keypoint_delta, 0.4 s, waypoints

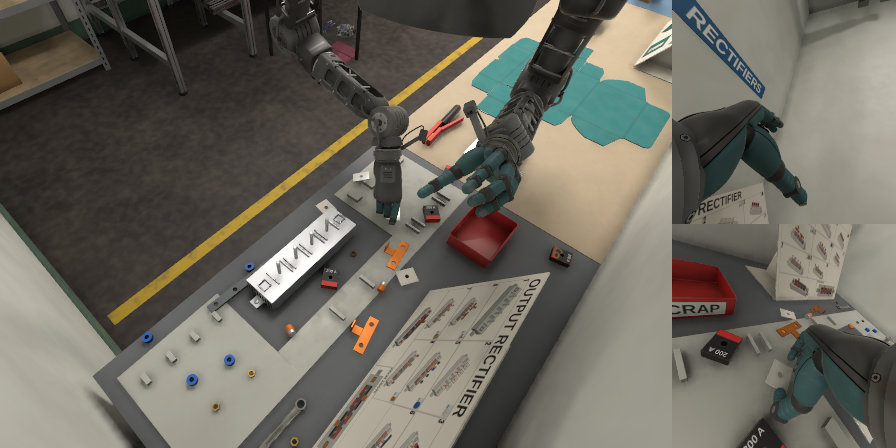R 161 798 612, 11 99 -2, -10 -1 -100, 31, tips 15 15 108, 16 79 109, 6 44 74, -10 40 66. L 159 411 351, -83 15 -54, -26 75 61, 96, tips 15 12 123, 21 -106 124, 4 -106 125, -13 -107 122. Base. Camera 805, 2 81 58, 100 -3 0

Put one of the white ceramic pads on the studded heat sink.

R500513499501500505501500496t500500500i500500500m500500500r500500500 L500500500i500500500m500500500 B500500500
